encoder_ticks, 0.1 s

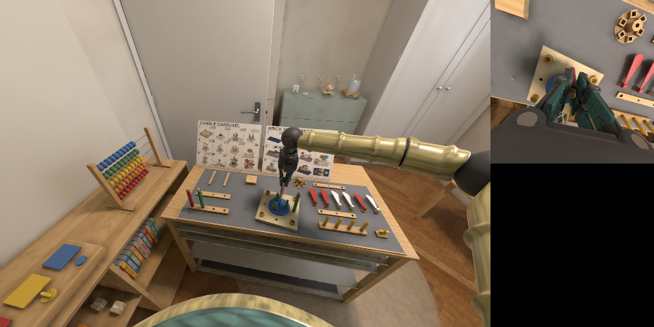R joints 100 27 77 99 97 80 -116, 737 6 152, 0 0 -100, 12 -99 0, 11. Torso joints 588. Base. Camera 133 24 700, 76 22 -61, 28 -96 0
3185,2357,2923,3176,3156,2963,723,11,588,0,0,2048

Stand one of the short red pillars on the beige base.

3181,2357,2919,3175,3151,2958,723,7,588,0,0,2048
